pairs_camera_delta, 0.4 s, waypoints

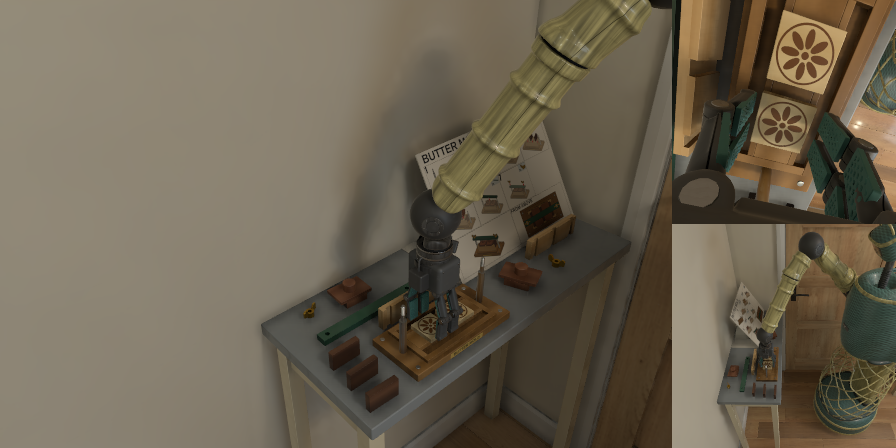R 183 178 1107, 6 84 53, 62 39 -69, 63. Camera 805, -6 -85 -53

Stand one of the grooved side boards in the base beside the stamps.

position x=+23 y=-83 z=-21 rotation rx=+0.0 ry=+0.0 rz=+0.1 grip=-33
